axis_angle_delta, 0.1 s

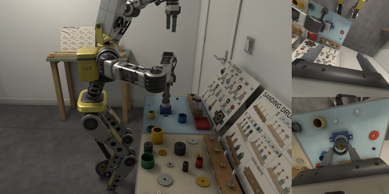R 359 -185 114, 0 0 -100, 10 99 0, 45. L 401 -47 452, 0 0 -100, 0 100 0, 110. Base. Camera 83 -1243 613, 13 89 -43, 99 -15 0

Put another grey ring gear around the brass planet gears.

right position: 0.0 0.2 0.0; rotation: 0.00 0.00 1.00 0.5; gripper: 3.5
left position: 0.0 0.0 0.0
base: 0.0 0.0 0.0
